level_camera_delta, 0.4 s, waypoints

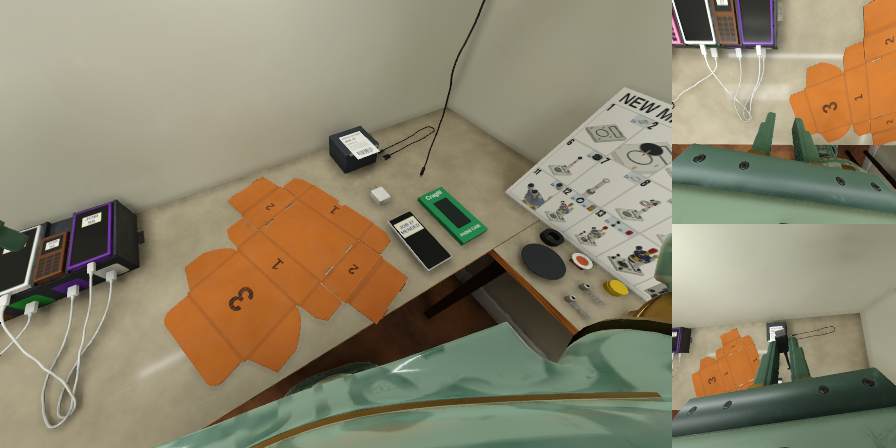R 215 -73 532, -34 82 46, 80 -1 60, 15. L -402 229 128, 0 100 1, 96 0 28, 25. Base. Camera 1264, 0 83 56, 100 0 0

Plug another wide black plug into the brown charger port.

R500500500500500500493 L500500500 B500500500
